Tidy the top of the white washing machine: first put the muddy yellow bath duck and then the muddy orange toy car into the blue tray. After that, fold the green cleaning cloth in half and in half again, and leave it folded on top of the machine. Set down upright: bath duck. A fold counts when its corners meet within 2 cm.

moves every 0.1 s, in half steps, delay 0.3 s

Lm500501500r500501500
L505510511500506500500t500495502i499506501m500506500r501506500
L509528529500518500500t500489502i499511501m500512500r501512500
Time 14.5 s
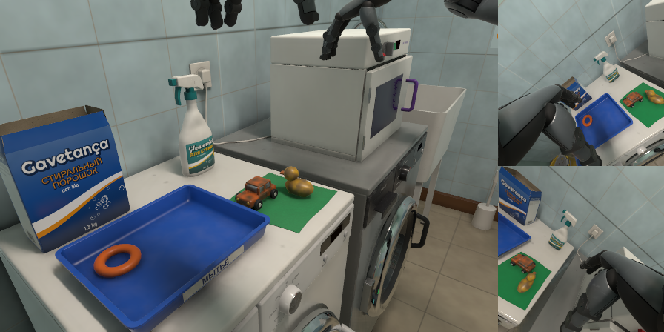C526 R557521426501600499422501563096t517487622i529606624m506607625r482607621e641493470 L506499345500600500577500436096t517513622i529394623m506393625r482393621e555517275

L515548545500528500500i499511501m500512500r501512500
L520564558500536500500t500489500i499512500m500512500r501512500
L521570567500542500500t500490500i499511500m500511500r501511500
L523572568500542500500t500491500i500504500m500505500r500505500
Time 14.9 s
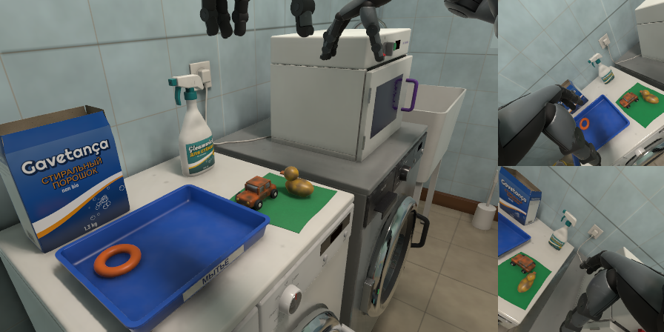C526 R557521426501600499422501563096t517487622i529606624m506607625r482607621e641493470 L507503349500600500571500429086t517505624i528403625m506402625r483402621e554518276

L524572569500542500500t500496500i500503500m500504500r500504500
L524570569501542498500t500501500i500501500m500501500
L523570568503542500500t500492500i500507500m500503500
L523570568502542501500t500499500i500501500m500501500
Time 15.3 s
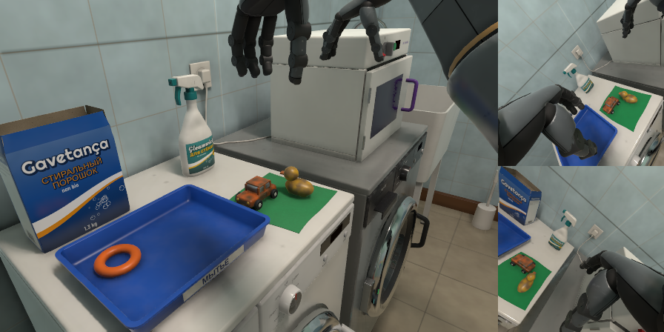C526 R557521426501600499422501563096t517487622i529606624m506607625r482607621e641493470 L512519363500600499546499411064t517494624i527413625m506413625r484413621e553526278

L523570568500542500500t500491500i500505500m500503500
L521572570501542498500t500502500i500498500m500501500
L521572570503542500500m500499500
L523572568502542501500m500499500
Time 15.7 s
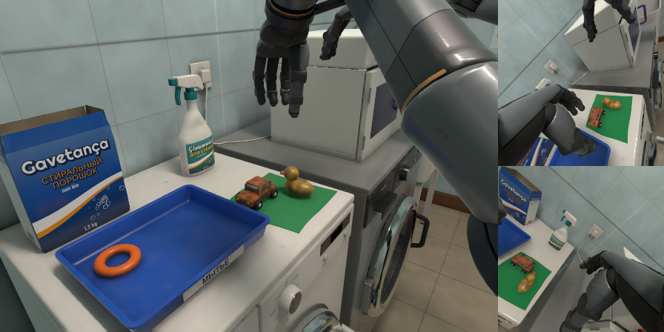C526 R557521426501600499422501563096t517487622i529606624m506607625r482607621e641493470 L517534378500600499515499401058t517490624i527417625m506415625r484415621e550532283

L524570566500542500500
L523570568500542500500
L523570568500540500500
L522568565503540500500
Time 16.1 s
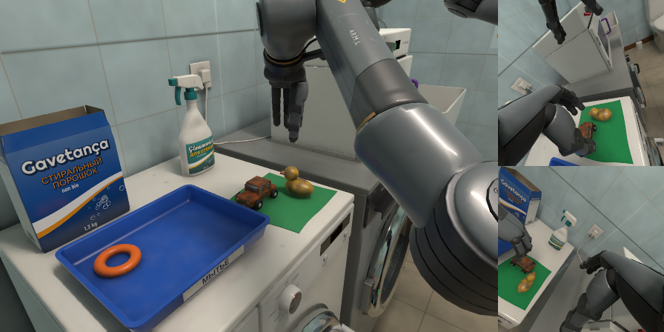C526 R557521426501600499422501563096t517487622i529606624m506607625r482607621e641493470 L522550393500600499483499401059t517491624i527416625m506415625r484415621e545539293

L521560557503536500500
L516544543500526500500
L510526524500514500500
L504510508502506501500
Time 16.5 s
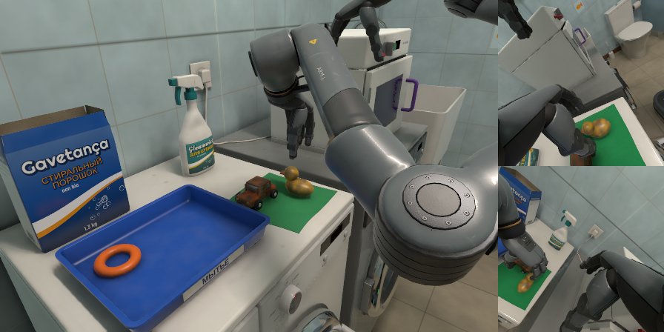C526 R557521426501600499422501563096t517487622i529606624m506607625r482607621e641493470 L527565408501600500454500411060t517492624i527415625m506415625r484415621e542546307

hold
hold
hold
hold
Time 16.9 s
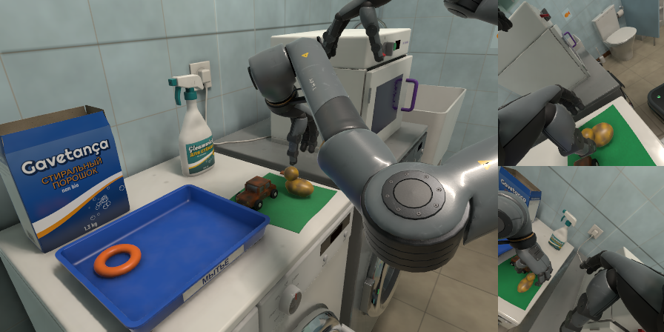C526 R557521426501600499422501563096t517487622i529606624m506607625r482607621e641493470 L529570412500600500445500417060t517492624i527415625m506415625r484415621e542548314

L500520500
L500542500500502500500
L500560500
L500566500500504500500
L500560500
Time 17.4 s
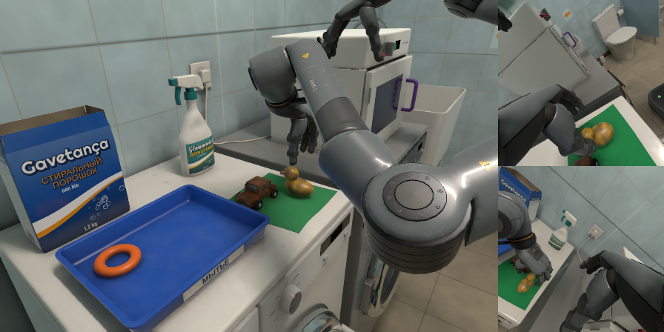C526 R557521426501600499422501563096t517487622i529606624m506607625r482607621e641493470 L529573412500600500445500417060t517492624i527415625m506415625r484415621e543550314

L502546501
L500536500
L500528500
L500516500
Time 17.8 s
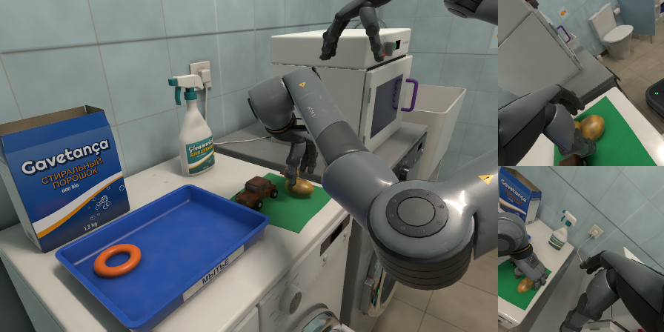C526 R557521426501600499422501563096t517487622i529606624m506607625r482607621e641493470 L529585412500600500443500418060t517492624i527415625m506415625r484415621e544554313

L501506498
hold
Lt500498500i500502500m500503500r500503500
Lt500493500i499508500m500508500r501508500
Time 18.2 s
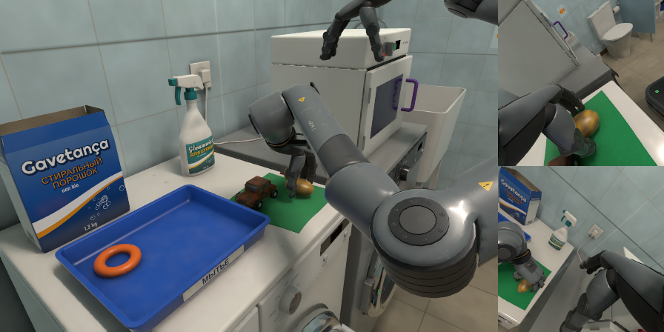C526 R557521426501600499422501563096t517487622i529606624m506607625r482607621e641493470 L529591412500600500443500418060t517492624i527415625m506415625r484415621e546556313

Lt500489500i499512500m500512500r501512500
Lt500489500i499512500m500512500r501512500
Lt500490500i499512500m500512500r501512500
Lt500490500i499506500m500505500r500505500
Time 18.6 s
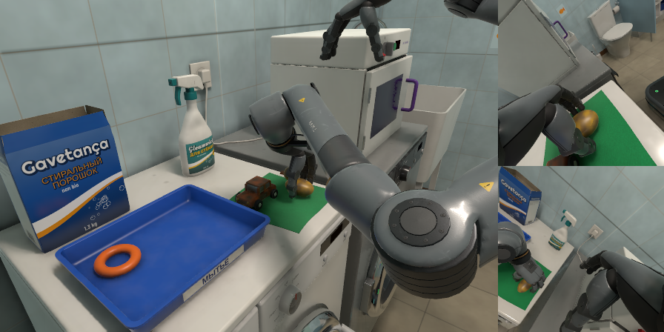C526 R557521426501600499422501563096t517487622i529606624m506607625r482607621e641493470 L529591412500600500443500418055t517490624i527418625m506418625r484418621e546556313

Lt500500499i500502500m500501500r501506500
Lt500495498i500503499m500500499r500501500
Lt501490497i500506498m500503498r500502499
Lt501485497i499507498m500504499r500502499
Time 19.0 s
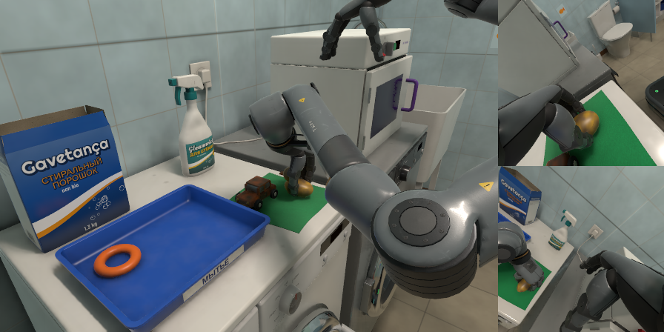C526 R557521426501600499422501563096t517487622i529606624m506607625r482607621e641493470 L529591412500600500443500418032t517480625i526431625m506430625r485431621e546556313

L500496500m500503499
L500472500i499508498m500504499r500501500
L500442500
L497418498
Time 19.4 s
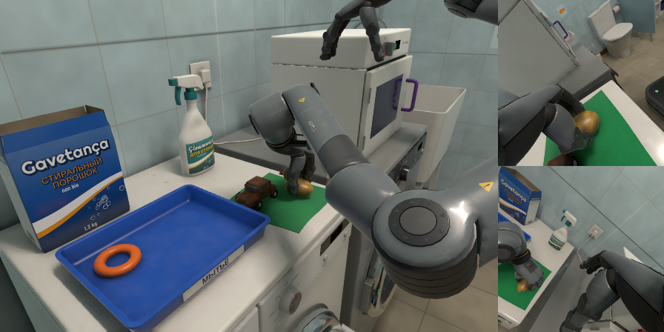C526 R557521426501600499422501563096t517487622i529606624m506607625r482607621e641493470 L529591412500600500443500418031t517479623i526431625m506431624r486432621e546556313

L493408493r500502499
L483430483
L474462474
L481484482
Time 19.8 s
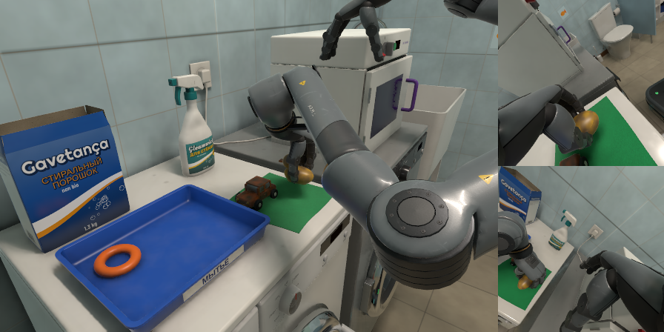C526 R557521426501600499422501563096t517487622i529606624m506607625r482607621e641493470 L529580412500600500443500418031t517479623i525431625m506431624r485431621e544552313

hold
L500500500
hold
L498500499500498500500
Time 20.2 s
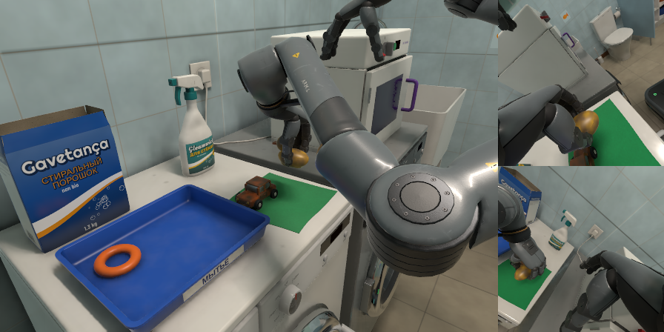C526 R557521426501600499422501563096t517487622i529606624m506607625r482607621e641493470 L525570408500600500443500418031t517479623i525431625m506431624r486432621e542548312

L488500486500490500500
L473500473500482500500
L462500460500472500500
L453500452500466500500
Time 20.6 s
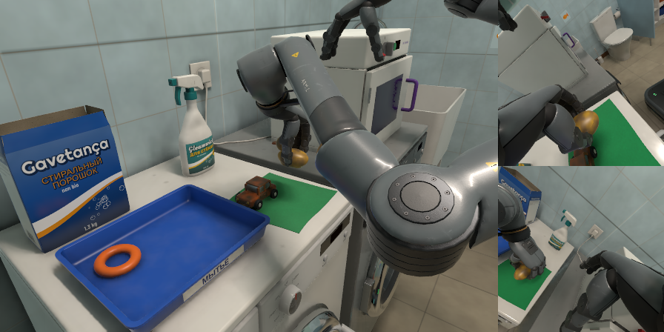C526 R557521426501600499422501563096t517487622i529606624m506607625r482607621e641493470 L525570408500600500444500417031t517479623i525431625m506431624r486432621e542548312

L451500448500464500500
L449500448500464500500
L449500448499462502500
L450500449499462502500
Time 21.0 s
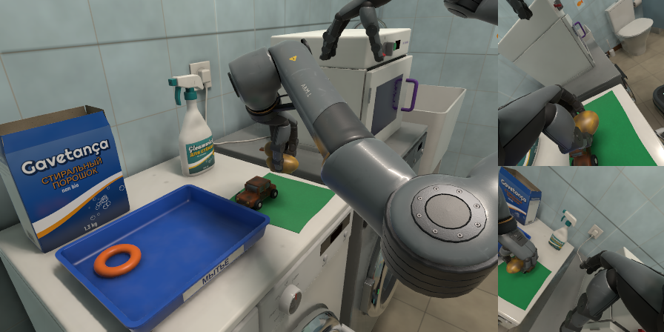C526 R557521426501600499422501563096t517487622i529606624m506607625r482607621e641493470 L517570400500600500461500408031t517479623i525431625m506431624r486432621e544547304

L451498448500464500500
L450498449500464500500e514484463
L450500449500464500500
L450500449500464500500
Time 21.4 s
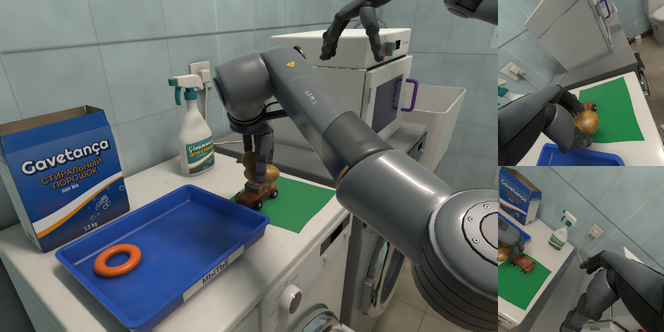C526 R557521426501600499422501563096t517487622i529606624m506607625r482607621e641493470 L505570389500600500488500401031t517479623i525431625m506431624r486432621e547545294

L450500449499464502500
L450500449499462502500
L451500448500462500500
L451500448500464500500
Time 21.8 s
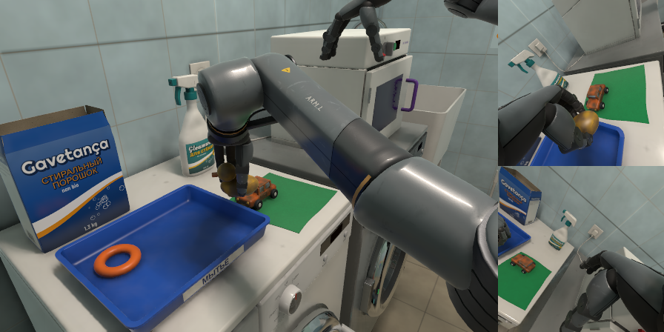C526 R557521426501600499422501563096t517487622i529606624m506607625r482607621e641493470 L493570376500600500519500402031t517479623i525431625m506431624r486432621e551542285

L450500449499464502500
L450500449499464502500
L450498449500464500500
L450500449500464500500
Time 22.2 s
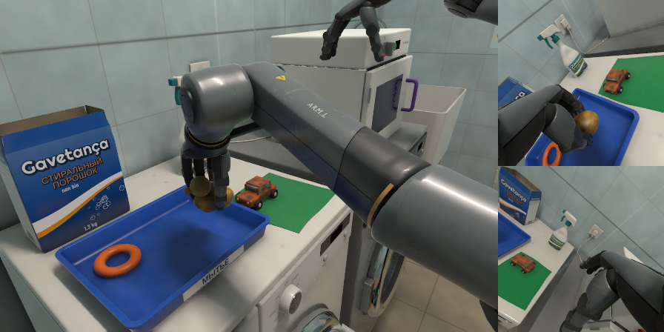C526 R557521426501600499422501563096t517487622i529606624m506607625r482607621e641493470 L481570365500600500546500411031t517479623i525431625m506431624r486432621e553540281

L450508449499464502500
L453522452499464502500
L466550465500474500500
L479574478500484500500
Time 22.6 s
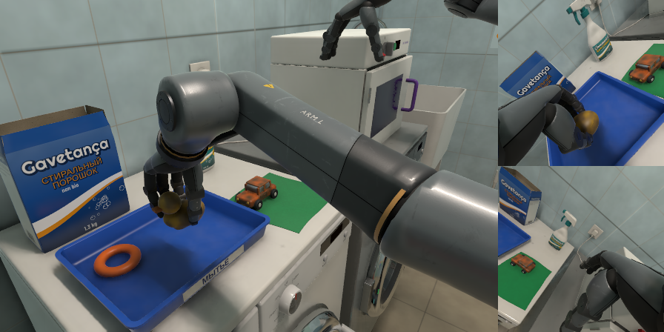C526 R557521426501600499422501563096t517487622i529606624m506607625r482607621e641493470 L470570354500600500569500427031t517479623i525431625m506431624r486432621e554539280

L491574489
L500558497
L502538501499500502500e502508501
L502528501t500490498i500505499m500503499r500501500
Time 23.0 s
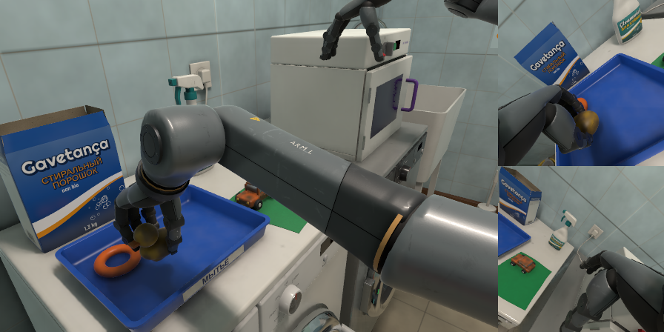C526 R557521426501600499422501563096t517487622i529606624m506607625r482607621e641493470 L463583347500600500580500440031t517479623i525431625m506431624r486432621e555544280

L500514500t500497500i500502500m500501500
Lt500501500i500499500m500499500r500499500
Lt500501500i500499500r500499500
Lt500501500i500498500m500498500r500498500
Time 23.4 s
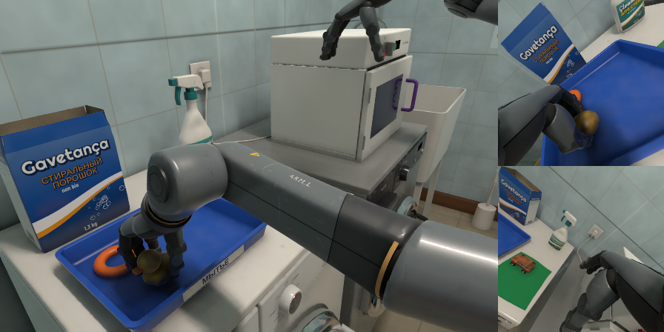C526 R557521426501600499422501563096t517487622i529606624m506607625r482607621e641493470 L463590347500600500580500441031t517479623i525431625m506431624r486432621e556546281

Lt500502500i500497500m500497500r500497500
Lt500505500i501493500m500493500r499493500
Lt500504500r499493500
Lt500501500
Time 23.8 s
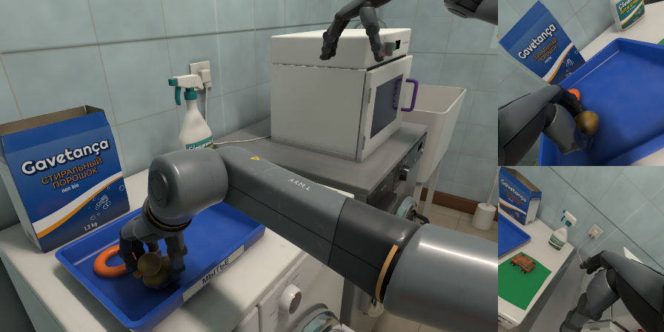C526 R557521426501600499422501563096t517487622i529606624m506607625r482607621e641493470 L463591347500600500580500440035t517481624i526430625m506430624r485430621e556546281

hold
hold
hold
L500472500
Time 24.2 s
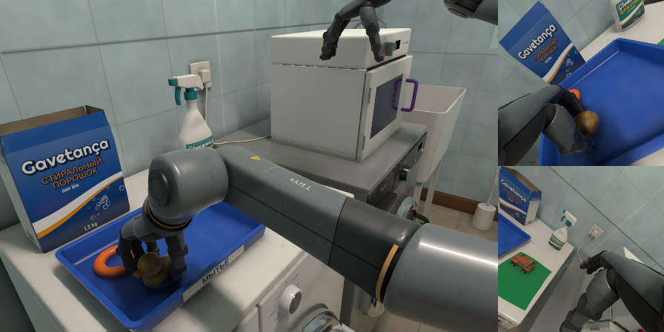C526 R557521426501600499422501563096t517487622i529606624m506607625r482607621e641493470 L463591347500600500580500440045t517485624i526423625m506423624r485423621e556546281

L500442500
L502416501
L507406507t500502500i500498500m500498500r500498500
L521420532t500507500i501492500m500492500r499492500
L537448558t500513500i501487500m500487500r499487500
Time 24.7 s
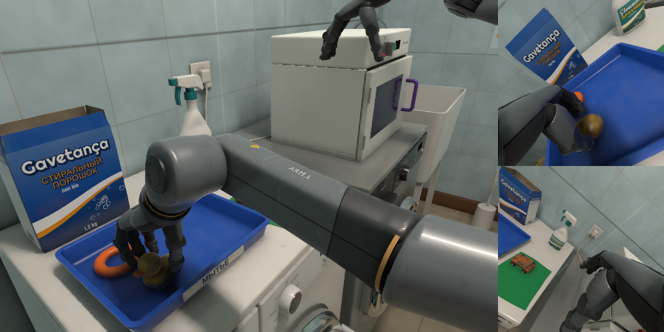C526 R557521426501600499422501563096t517487622i529606624m506607625r482607621e641493470 L463583347500600500580500440045t517484624i526423625m506423624r485422621e555542280

L550476578500502500500t500513500i501487500m500487500r499487500
L554496586
L557504588501504498500
L557506588
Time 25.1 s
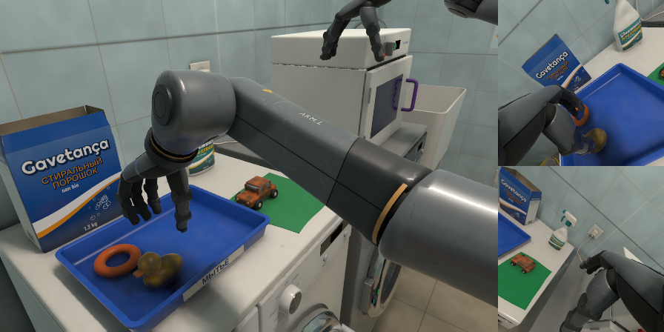C526 R557521426501600499422501563096t517487622i529606624m506607625r482607621e641493470 L468568354499600500580500440058t517490624i527415625m506416625r484415621e553538280

L557504588500502500500t500501500
L559504589500502500500
L559506589
L557504588500504500500
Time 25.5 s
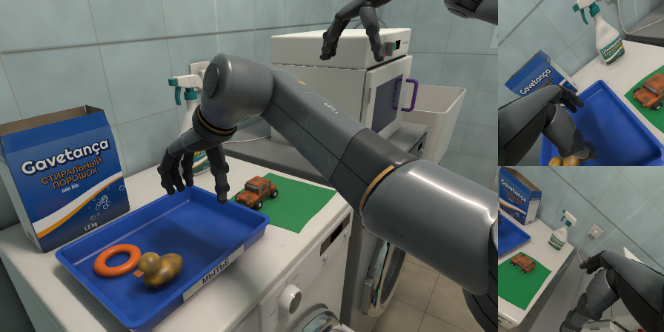C526 R557521426501600499422501563096t517487622i529606624m506607625r482607621e641493470 L482569375500600500579500439075t517499624i528407625m506407624r483407621e549542288

L557504585
L555504584
L546504570501502498500
L534502549
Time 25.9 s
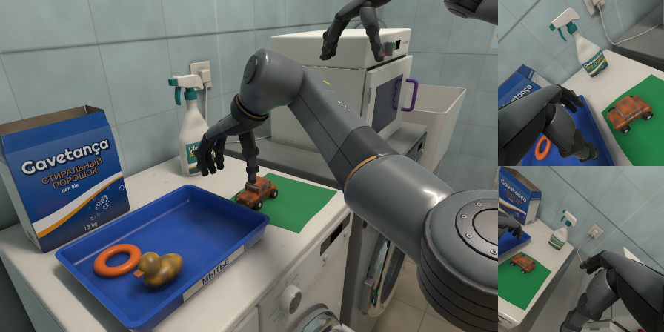C526 R557521426501600499422501563096t517487622i529606624m506607625r482607621e641493470 L495569394500600499578500437076t517500624i528407625m506407624r483407621e546547299

L515500523
L504500505
hold
hold
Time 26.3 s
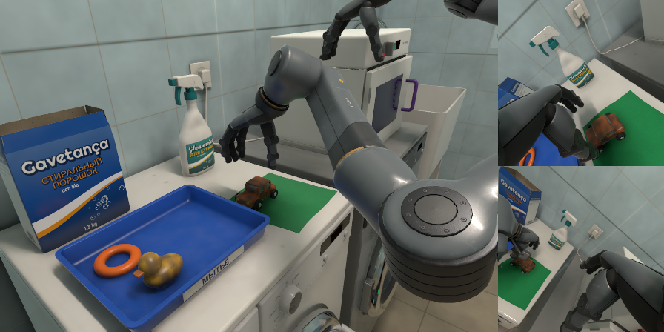C526 R557521426501600499422501563096t517487622i529606624m506607625r482607621e641493470 L503570407500600499577499436076t517500624i528407625m506407624r483407621e544550307

L500520500502502501500
L500544503500504500500
L500562503500504500500
L499566502500504500500e511516491
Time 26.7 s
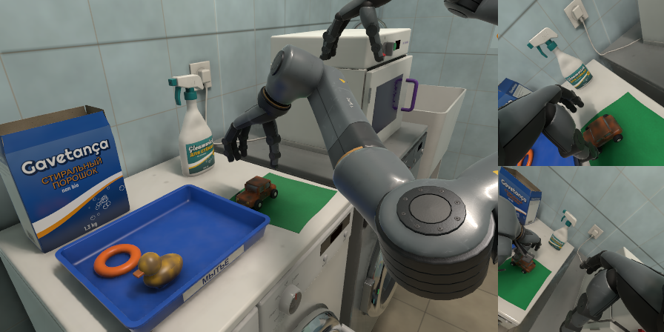C526 R557521426501600499422501563096t517487622i529606624m506607625r482607621e641493470 L504570407500600500577499436076t517500624i528407625m506407624r483407621e544550308

L499560502500504500500
L500544500
L500536500
L500530500
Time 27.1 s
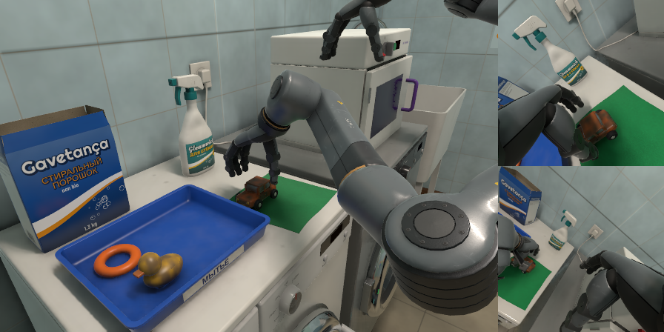C526 R557521426501600499422501563096t517487622i529606624m506607625r482607621e641493470 L504582408500600500575500434076t517500624i528407625m506407624r483407621e546553306

L502518501
hold
hold
Lt500497500i500502500m500503500r500503500
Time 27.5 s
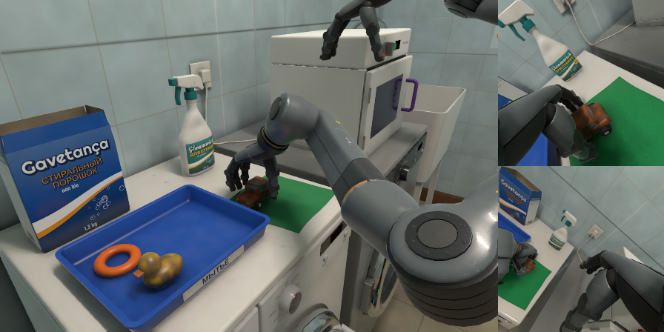C526 R557521426501600499422501563096t517487622i529606624m506607625r482607621e641493470 L504591408500600500575500433076t517500624i528407625m506407624r483407621e548556306

Lt500492500i499507500m500508500r501508500
Lt500488500i499511500m500512500r501512500
Lt500489500i499511500m500512500r501512500
Lt500489500i499511500m500512500r501512500
Lt500490500i499512500m500512500r501512500
